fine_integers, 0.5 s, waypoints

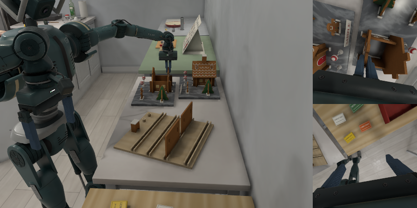R 401 -359 385, 0 0 -100, 0 -100 0, 110. L 296 730 142, 0 0 -100, -96 -27 0, 7. Base. Camera 842 -761 722, -35 82 -46, 93 38 -4
40140,-35876,38523,31415,3,2,11000,29582,72973,14209,-25062,18928,5,657,0,0,0

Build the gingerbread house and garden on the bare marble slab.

40126,-35891,38541,31416,3,2,11000,29612,72942,14285,-25036,18831,68,1956,0,5,-1
